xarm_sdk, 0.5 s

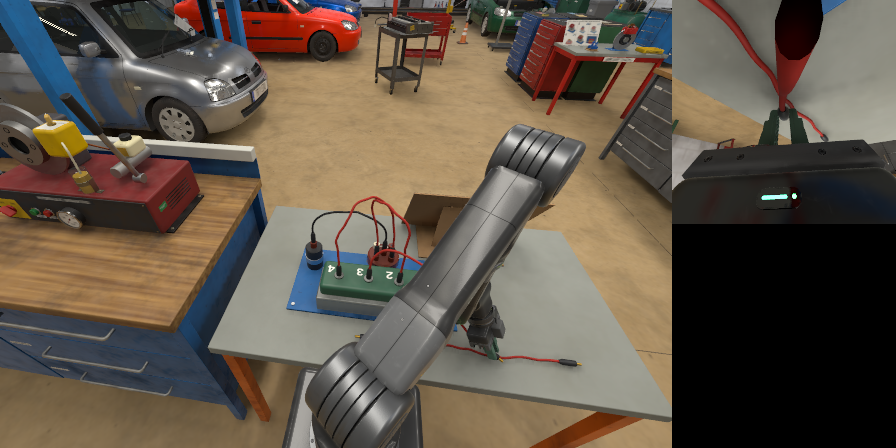R 325 -355 27, -24 -47 -85, 90 -45 0, 15. Base. Camera -86 10 802, 74 11 -67, 14 -99 0
arm.set_servo_cartesian([324.9, -354.5, 27.3, -179.7, 31.7, 63.7])
arm.set_gripper_position(113)
base.move(0.0, 0.0, 0.0)

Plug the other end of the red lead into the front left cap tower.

arm.set_servo_cartesian([363.8, -301.9, 114.7, -180.4, 26.9, 66.2])
arm.set_gripper_position(2)
base.move(0.0, 0.1, 0.0)
